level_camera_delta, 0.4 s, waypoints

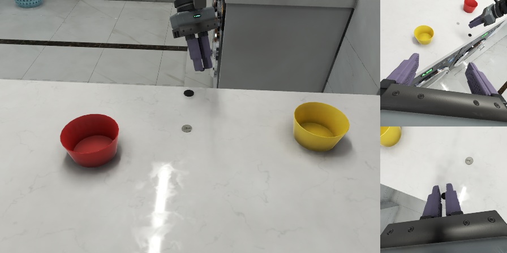R 38 417 657, 24 84 -49, -90 0 -45, 14. L 414 225 799, -56 62 -55, -69 1 73, 94. Base. Camera 1677, 1 69 73, 100 -2 0

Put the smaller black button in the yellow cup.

R500501500500500500486 B511498528
